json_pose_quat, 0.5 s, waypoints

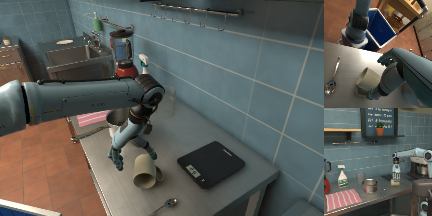R 470 338 109, 24 14 -96, -92 -29 -27, 102, tips 18 -4 148, 25 115 149, 5 116 149, -15 117 145, -33 117 126. Camera 700 -144 623, -23 83 -51, 97 24 -4
{"arm": {"position": [0.470, 0.338, 0.109], "rotation": [0.126, -0.801, 0.583, -0.057], "gripper": 0.102, "thumb": [0.018, -0.004, 0.148], "index": [0.025, 0.115, 0.149], "middle": [0.005, 0.116, 0.149], "ring": [-0.015, 0.117, 0.145], "little": [-0.033, 0.117, 0.126]}}

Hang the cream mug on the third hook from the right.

{"arm": {"position": [0.490, 0.345, 0.045], "rotation": [0.112, -0.802, 0.584, -0.057], "index": [0.025, 0.115, 0.150], "ring": [-0.015, 0.116, 0.145], "little": [-0.033, 0.116, 0.126]}}
